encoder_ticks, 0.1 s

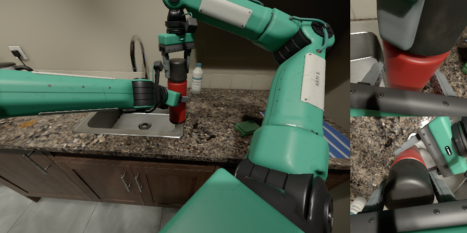R joints -30 121 60 103 122 -107 -132, 470 -374 1181, -1 -2 -100, 13 99 -2, 73. L joints 119 -10 -104 92 -124 20 -109, 467 -375 1080, 25 -86 -44, -96 -28 1, 73. Torso joints 535. Head -41 38. Camera 120 -60 1339, 59 -52 -61, -66 -75 0
1705,3422,2726,3223,3437,831,544,73,3401,1936,863,3094,641,2276,806,73,535,1581,2477

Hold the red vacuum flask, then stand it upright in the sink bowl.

1685,3418,2763,3215,3435,816,249,63,3402,1937,858,3092,645,2254,792,63,535,1581,2477
